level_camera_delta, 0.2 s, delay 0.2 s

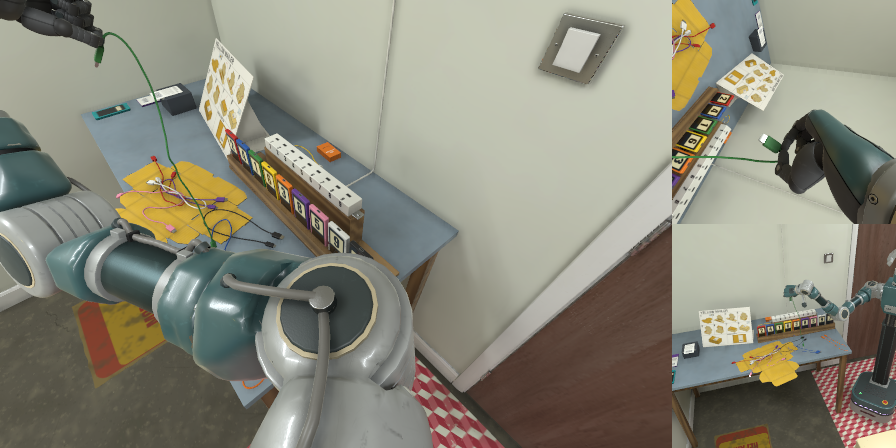R -365 169 547, 72 59 36, -45 0 89, 0, tips 17 38 107, 19 52 109, 6 45 63, -10 43 56, -22 42 51. Base. Head -85 48. Camera 1471, 0 74 67, 100 0 0

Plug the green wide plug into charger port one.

R461486588514480477501t504522484i505479483m500500500r500500500l500500500 B500500500
